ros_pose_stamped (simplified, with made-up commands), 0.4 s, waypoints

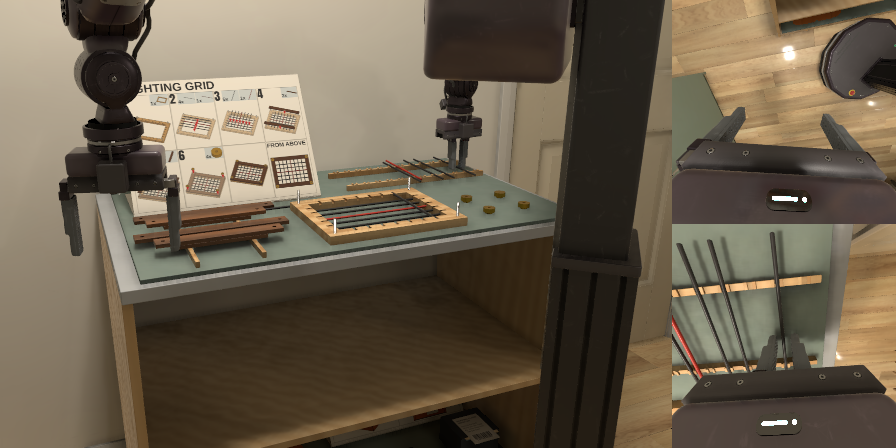R 232 -741 33, 0 0 -100, -73 -68 0, 19. L 449 328 162, 0 0 -100, -88 -47 0, 110. Base. Camera -87 990 463, 34 -88 -32, -94 -35 0
right_pose: {position: {x: 0.2316, y: -0.7413, z: 0.0334}, orientation: {x: 0.916, y: -0.401, z: -0.002, w: 0.001}}
right_gripper: {position: 0.0188}
left_pose: {position: {x: 0.4492, y: 0.3281, z: 0.1620}, orientation: {x: -0.856, y: 0.517, z: 0.001, w: 0.000}}
left_gripper: {position: 0.1100}
base: {forward: 0.0000, left: 0.0000, turn_left: 0.000}

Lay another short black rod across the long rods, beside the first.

right_pose: {position: {x: 0.2323, y: -0.7412, z: 0.0332}, orientation: {x: 0.916, y: -0.401, z: -0.001, w: 0.002}}
right_gripper: {position: 0.0000}
left_pose: {position: {x: 0.4495, y: 0.3280, z: 0.1619}, orientation: {x: -0.856, y: 0.517, z: 0.001, w: 0.000}}
base: {forward: 0.0000, left: 0.0003, turn_left: 0.000}
